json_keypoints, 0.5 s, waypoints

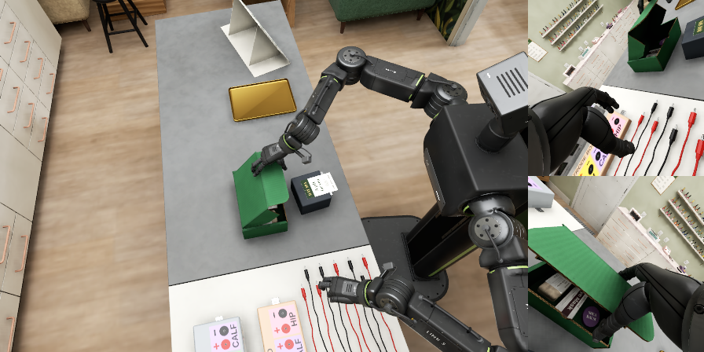R 606 -99 182, 7 1 -100, 98 16 7, 81, tips 12 -9 104, 20 94 102, 5 94 104, -8 34 54, -18 33 48. L 440 292 172, 9 -3 -100, -93 34 -9, 60, tips 12 -3 104, 20 -76 105, 5 -75 105, -8 -34 56, -18 -33 50. Base. Camera 604 489 1156, 2 -50 -86, -100 3 -4
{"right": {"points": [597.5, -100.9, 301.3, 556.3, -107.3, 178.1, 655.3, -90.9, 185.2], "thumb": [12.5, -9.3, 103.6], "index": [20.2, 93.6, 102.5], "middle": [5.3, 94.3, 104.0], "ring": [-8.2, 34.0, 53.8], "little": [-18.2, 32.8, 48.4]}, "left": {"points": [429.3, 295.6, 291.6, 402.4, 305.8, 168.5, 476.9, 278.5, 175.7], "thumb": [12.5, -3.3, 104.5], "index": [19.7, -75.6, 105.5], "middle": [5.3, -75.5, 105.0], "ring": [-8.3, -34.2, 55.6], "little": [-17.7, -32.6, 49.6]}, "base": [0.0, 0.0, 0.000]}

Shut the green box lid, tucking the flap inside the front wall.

{"right": {"points": [609.4, -98.7, 295.5, 567.7, -106.0, 174.0, 659.2, -90.7, 177.1], "thumb": [12.5, 1.2, 106.1], "index": [20.1, 84.9, 105.6], "middle": [5.3, 83.8, 106.1], "ring": [-8.2, 34.0, 53.2], "little": [-18.1, 32.8, 47.8]}, "left": {"points": [431.1, 295.8, 290.8, 403.8, 306.0, 167.7, 478.6, 278.5, 174.9], "thumb": [12.5, -3.2, 104.4], "index": [19.7, -75.5, 105.5], "middle": [5.2, -75.4, 104.8], "ring": [-8.3, -34.3, 55.8], "little": [-17.6, -32.6, 49.5]}, "base": [0.1, -0.1, 0.000]}
